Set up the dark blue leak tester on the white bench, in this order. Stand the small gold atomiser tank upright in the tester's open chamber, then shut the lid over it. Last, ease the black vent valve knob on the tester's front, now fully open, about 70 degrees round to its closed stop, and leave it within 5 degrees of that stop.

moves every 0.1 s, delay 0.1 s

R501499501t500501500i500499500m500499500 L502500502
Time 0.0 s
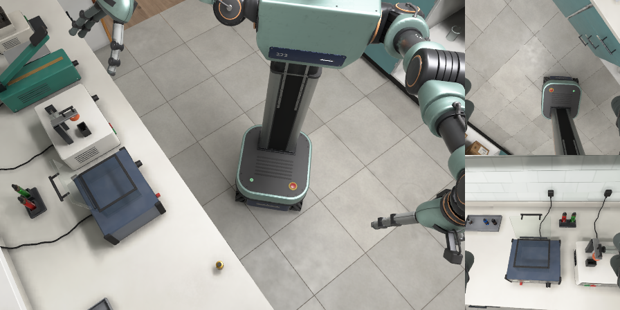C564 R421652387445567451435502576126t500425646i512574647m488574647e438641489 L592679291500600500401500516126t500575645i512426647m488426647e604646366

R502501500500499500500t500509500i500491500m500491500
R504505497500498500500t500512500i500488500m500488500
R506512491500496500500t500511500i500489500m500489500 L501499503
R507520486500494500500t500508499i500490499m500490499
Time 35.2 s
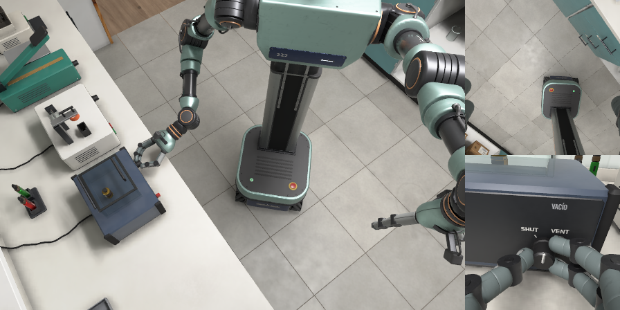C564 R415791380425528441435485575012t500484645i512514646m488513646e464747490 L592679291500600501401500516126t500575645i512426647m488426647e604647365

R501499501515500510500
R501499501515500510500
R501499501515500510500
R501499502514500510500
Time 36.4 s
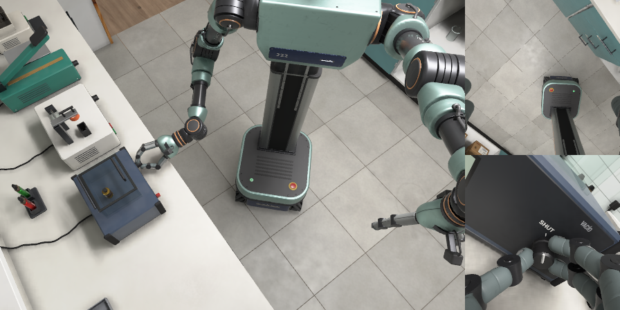C564 R415791380414525456453428550012t500484645i512514646m488512646e474755482 L592679291500600501401500516126t500575645i512426647m488426647e604647365

hold
Rt500519491i500484493m500487494
Rt500507497i500495498m500496498
Rt500499500i500501500m500501500
Rt500498500i500502500m500502500
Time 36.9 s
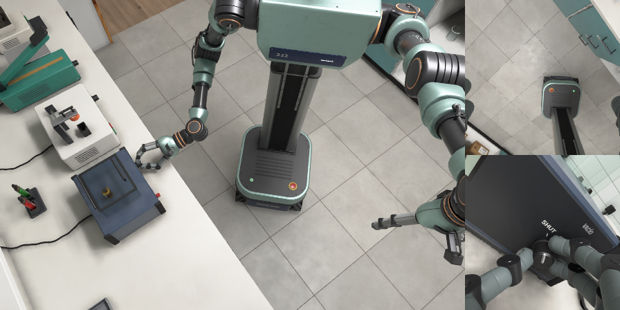C564 R415791380413524456455425548013t500483645i512514646m488513646e475755482 L592679291500600501401500516126t500575645i512426647m488426647e604647365

R500498502t500497500i500504500m500503500
Rt500497500i500505500m500504500
Rt500494500i500507500m500508500
Rt500494500
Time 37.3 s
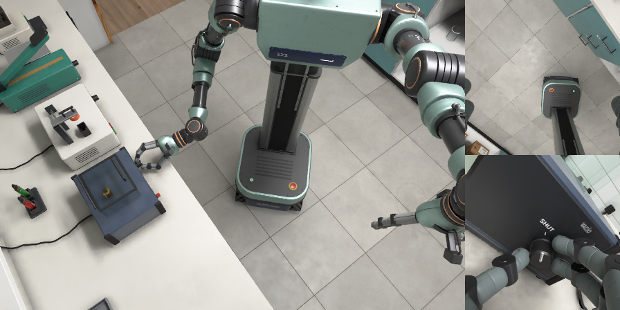C564 R415791380413525456455425548023t500478645i512519646m488517646e474755482 L591679291500600500401500516126t500575645i512426647m488426647e604647365

Rt500497500
hold
Rt500501500i500501500
Rm500501500
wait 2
R504498502
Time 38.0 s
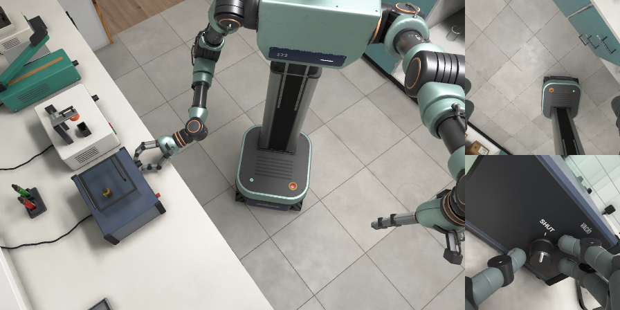C564 R415791380413525456454425548030t500476645i512523647m488523646e474755482 L592679291500600501401500516126t500575645i512426647m488426647e604647365

R508497504
R513495508
R519492511
R523489512
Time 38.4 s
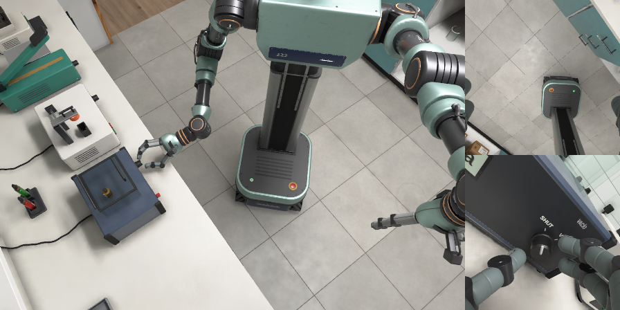C564 R420789383413525456454425548030t500476645i512523647m488523646e479755486 L591679291500600501401500516126t500575645i512426647m488426647e604647365

R525488512
R520490510
R513493507
R506496504
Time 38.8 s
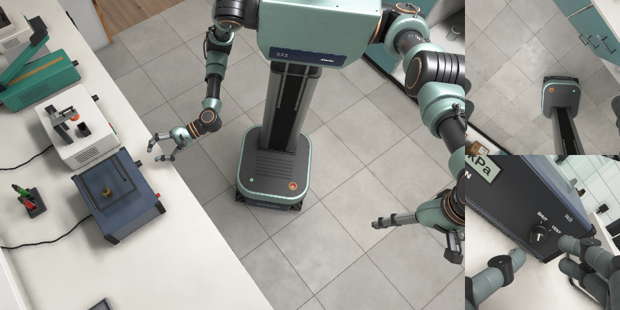C564 R429785387413525456455425548030t500476645i512523647m488523646e487754490 L592679291500600500401500516126t500575645i512426647m488426647e604647365

hold
hold
hold
hold
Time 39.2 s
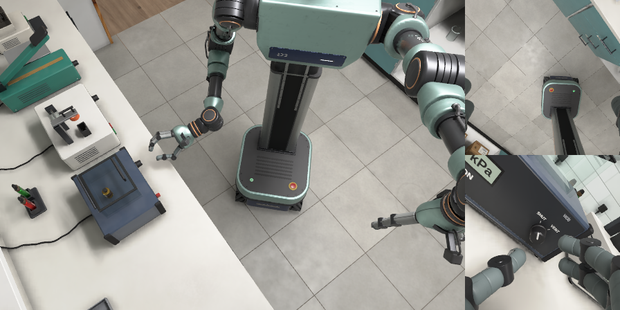C564 R429785387413525456454425548030t500476645i512523647m488523646e487754491 L592679291500600501401500516126t500575645i512426647m488426647e604647365

R501499501
hold
hold
hold
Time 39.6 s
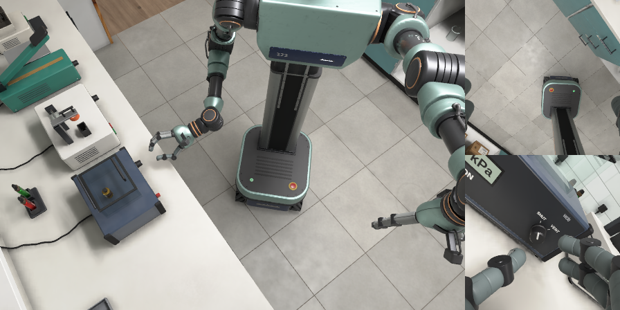C564 R429785387413524456455425548030t500476645i512523647m488523646e487754491 L592679291500600501401500516126t500575645i512426647m488426647e604647365

hold
hold
hold
hold
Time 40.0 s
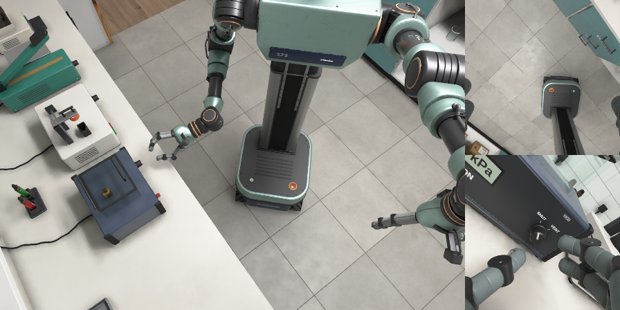C564 R429785387413525456455425548030t500476645i512523647m488523646e487754491 L592679291500600501401500516126t500575645i512426647m488426647e604647365

done
